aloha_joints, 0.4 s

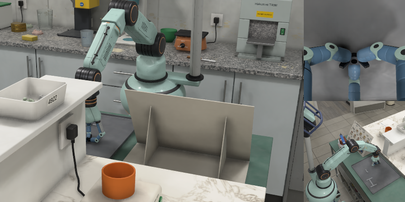R joints 4 45 77 1 50 -150, 582 -42 3, 0 0 -100, -82 57 0, 12, tips 0 -14 130, 12 6 130, -13 7 131. Torso joints 271. Base. Camera 1974 621 741, -90 -27 -35, -30 95 3
[0.068, 0.789, 1.346, 0.011, 0.866, -2.613, 0.08, 0.000, -0.014, 0.130, 0.012, 0.006, 0.130, -0.013, 0.007, 0.131, 0.271, 0.000, 0.000, 0.000]

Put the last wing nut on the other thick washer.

[0.058, 0.715, 1.360, 0.008, 0.923, -2.664, 0.00, 0.000, -0.007, 0.126, 0.002, 0.002, 0.123, -0.001, 0.000, 0.122, 0.271, 0.000, 0.000, 0.000]
